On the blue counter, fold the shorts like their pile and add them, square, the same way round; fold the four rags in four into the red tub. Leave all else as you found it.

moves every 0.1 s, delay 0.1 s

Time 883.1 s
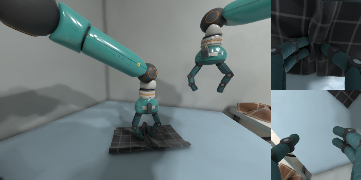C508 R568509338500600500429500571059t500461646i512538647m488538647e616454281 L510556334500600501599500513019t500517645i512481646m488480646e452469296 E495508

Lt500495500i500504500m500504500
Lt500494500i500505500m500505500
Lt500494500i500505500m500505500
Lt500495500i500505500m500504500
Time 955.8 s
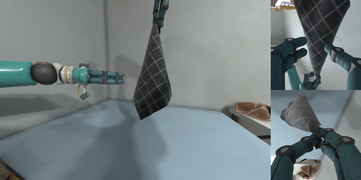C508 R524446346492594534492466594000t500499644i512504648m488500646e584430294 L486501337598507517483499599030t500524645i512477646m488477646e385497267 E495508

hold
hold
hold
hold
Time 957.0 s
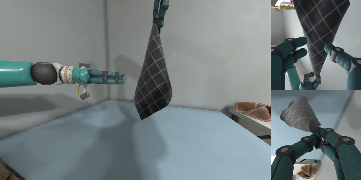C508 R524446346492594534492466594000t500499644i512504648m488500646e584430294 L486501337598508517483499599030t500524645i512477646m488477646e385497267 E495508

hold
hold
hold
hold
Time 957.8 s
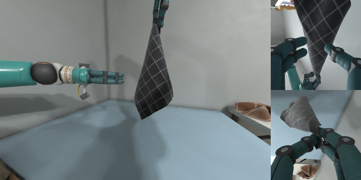C508 R524446346492594534492466594000t500499644i512504648m488500646e584430294 L486501337598508517483499599030t500524645i512477646m488477646e385497267 E495508

hold
hold
hold
hold
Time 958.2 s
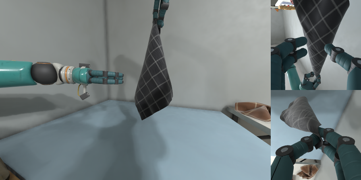C508 R524446346492594534492466594000t500499644i512504648m488500646e584430294 L486501337598508517483499599030t500524645i512477646m488477646e385497267 E495508

hold
hold
hold
hold
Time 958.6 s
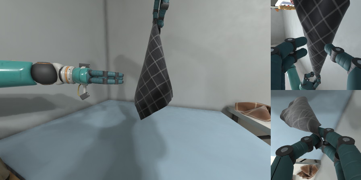C508 R524446346492594534492466594000t500499644i512504648m488500646e584430294 L486501337598508517483499599030t500524645i512477646m488477646e385497267 E495508

hold
hold
hold
hold
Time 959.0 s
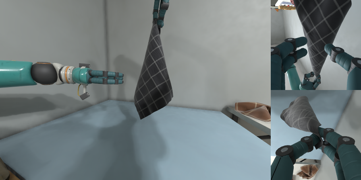C508 R524446346492594534492466594000t500499644i512504648m488500646e584430294 L486501337598508517483499599030t500524645i512477646m488477646e385497267 E495508

hold
hold
hold
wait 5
R500499500500497498500
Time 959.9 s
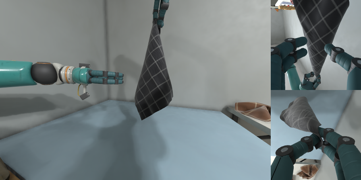C508 R524446346492594534492466594000t500499644i512504648m488500646e584430294 L486501337598508517483499599030t500524645i512477646m488477646e385497267 E495508

R500499500500494497500
R500499500500490495500e499495497
R501499500501487494500e500489494
R501498500501486494500
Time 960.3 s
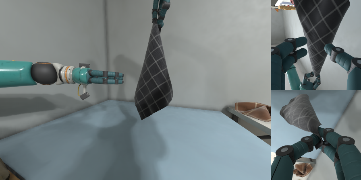C508 R524446346493594533479466592000t500499643i512504648m488501647e583429293 L486501337598508517483499599030t500524645i512477646m488477646e385497267 E495508

R500498500501486494500
R500499500500486494500
R500498500500485494500m500477486
R501498500501485493500
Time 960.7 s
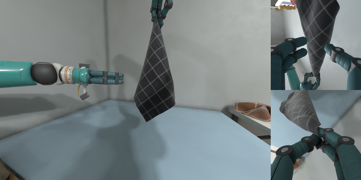C508 R524445346495594533457468584000t500499643i512504648m488501647e583427293 L486501337598508517483499599030t500524645i512477646m488477646e385497267 E495508

R501498500501486493500
R500498500501486494500e499495497
R500498500501486494500e500491494
R501498500501486494500
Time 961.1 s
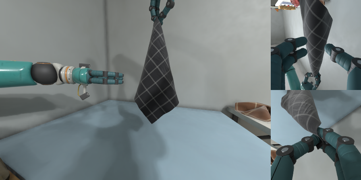C508 R524444346497594534437472572000t500500643i512503648m488502647e582426292 L486501337598508517483500599030t500524645i512477646m488477646e385497267 E495508

R501498500500486494500t500522485
R501499500500486494500
R500499500501485494500
R500499500501485494500
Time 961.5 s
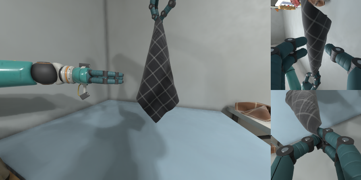C508 R525444346498594534420478556000t500500643i512503647m488502647e582425291 L486500337598508517483499599030t500524645i512477646m488477646e385497267 E495508

R500498500500485495500
R500498500500486495500
R501499500501486494500e500496498
R501499500501485494500
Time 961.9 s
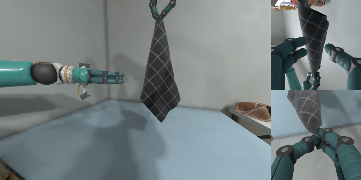C508 R525443346498594534408485536000t500501642i512502647m488502647e582425292 L486500337598508517483499599030t500524645i512477646m488477646e385497267 E495508

R500498499500485495500
R500499500500485495500
R500498500500486495500 L500500500
R501498500501486494500
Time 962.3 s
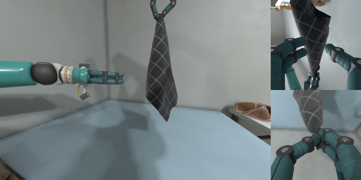C508 R525442346498594535401492514000t500501642i512502647m488502647e582424291 L486501337598508517483499599030t500524645i512477646m488477646e385497267 E495508

R500498500501485494500
R500498500500485495500
R500499500500485495500
R500499500501485494500e501495496
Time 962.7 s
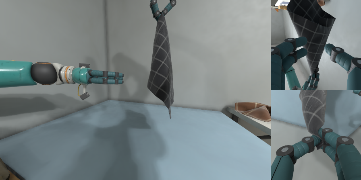C508 R525442346498594535401502489000t500501642i512502647m488503648e582425292 L486501337598508517483499599030t500524645i512477646m488477646e385497267 E495508

R500499500501486494500e502491493
R500498500500486495500
R500498500500485495500
R501501500501485494500
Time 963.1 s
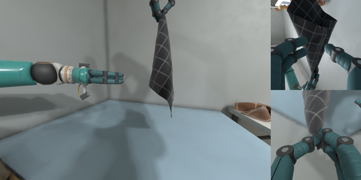C508 R525441346498593536405509470000t500501642i512501647m488503648e582423290 L486501337598508517483499599030t500524645i512477646m488477646e385497267 E495508

R500500500501486494500
R500499500500486494500
R499499500500485495500
R499499500501485495500
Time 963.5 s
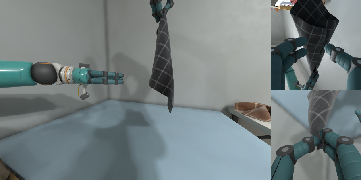C508 R525441346498593536416518449000t500502642i512501647m488503648e582423290 L486501337598508517483499599030t500524645i512477646m488477646e385497267 E495508

R500499500501486494500
R501499500500486494500
R500499499500486494500
R500499500501486495500e501499499
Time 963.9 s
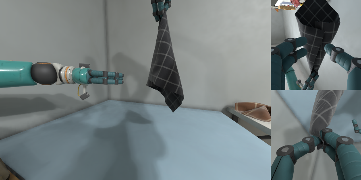C508 R525441346498593536431525432000t500502642i512501647m488504648e582424291 L486501337598508517483499599030t500524645i512477646m488477646e385497267 E495508

R500499500501486495500
R501499500500488495500
R500499500500492497500
R500500500500496499500
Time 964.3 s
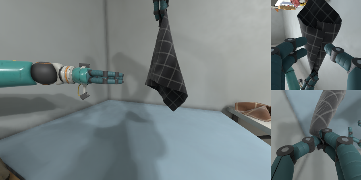C508 R525440346498593537447530421000t500502642i512501646m488504648e582423291 L486500337598508517483499599030t500524645i512477646m488477646e385497267 E495508

R500500500
hold
hold
hold
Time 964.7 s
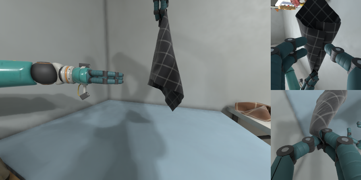C508 R525440346497593537449530420000t500502642i512501646m488504648e582423291 L486501337598508517483499599030t500524645i512477646m488477646e385497267 E495508

hold
hold
hold
hold
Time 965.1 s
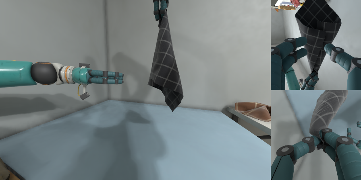C508 R525440346497593537449530420000t500502642i512501646m488504648e582423291 L486501337598508517483499599030t500524645i512477646m488477646e385497267 E495508

hold
hold
hold
hold
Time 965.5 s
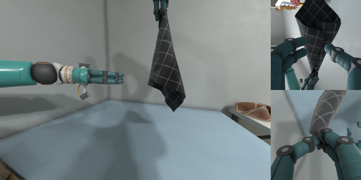C508 R525440346497593537449530420000t500502642i512501646m488504648e582423291 L486501337598508517483499599030t500524645i512477646m488477646e385497267 E495508

hold
hold
hold
hold
